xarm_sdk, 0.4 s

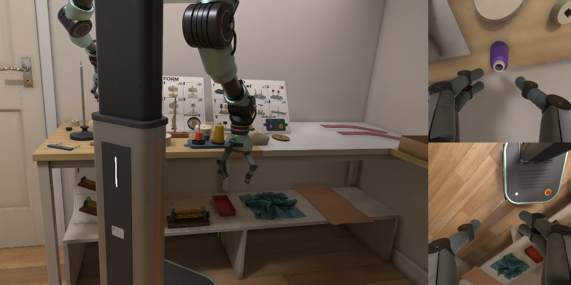R 112 -246 767, 0 0 -100, 0 100 0, 59, tips 0 -39 145, 12 38 146, -12 38 146. L 424 639 888, 23 11 -97, -42 91 0, 49, tips 0 33 146, 12 -32 147, -12 -32 147. Base. Camera -798 -605 1151, 86 42 -27, 45 -89 6
right.set_servo_cartesian([112.1, -245.7, 766.9, 180.0, -0.1, -180.0])
right.set_gripper_position(400)
right.move_thumb(0.0, -38.9, 145.4)
right.move_index(11.5, 37.6, 146.4)
right.move_middle(-11.5, 37.6, 146.4)
left.set_servo_cartesian([424.2, 638.9, 888.2, -180.0, 14.9, -154.9])
left.set_gripper_position(327)
left.move_thumb(0.0, 33.4, 145.5)
left.move_index(11.5, -32.3, 146.6)
left.move_middle(-11.5, -32.3, 146.7)
base.move(0.0, 0.0, 0.0)

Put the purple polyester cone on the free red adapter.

right.set_servo_cartesian([112.0, -245.8, 766.9, 180.0, 0.0, -180.0])
right.set_gripper_position(403)
right.move_thumb(0.0, -39.2, 145.5)
right.move_index(11.5, 37.9, 146.4)
right.move_middle(-11.5, 37.9, 146.4)
left.set_servo_cartesian([423.7, 637.3, 879.9, -180.0, 14.9, -155.0])
left.set_gripper_position(330)
left.move_thumb(0.0, 33.6, 145.5)
left.move_index(11.5, -32.9, 146.6)
left.move_middle(-11.5, -32.5, 146.8)
base.move(0.1, 0.0, 0.0)
